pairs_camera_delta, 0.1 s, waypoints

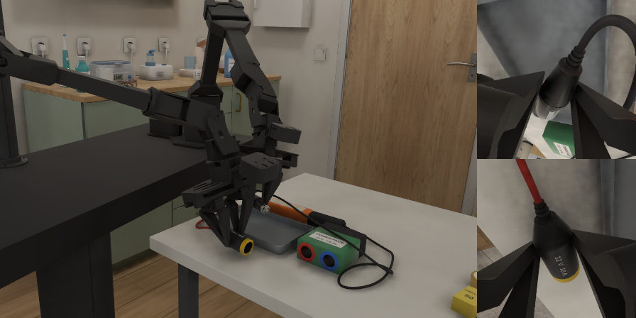R -9 133 755, 20 97 15, 67 -24 71, 27. L 38 84 864, -6 98 -19, 90 14 42, 22. Camera 371, 3 -96 -28

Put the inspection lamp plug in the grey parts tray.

R: position x=-1 y=+1 z=+0 rotation rx=+0.1 ry=+0.2 rz=+0.1 grip=-10 | L: position x=+0 y=+5 z=+0 rotation rx=-0.6 ry=-1.0 rz=-2.4 grip=-10
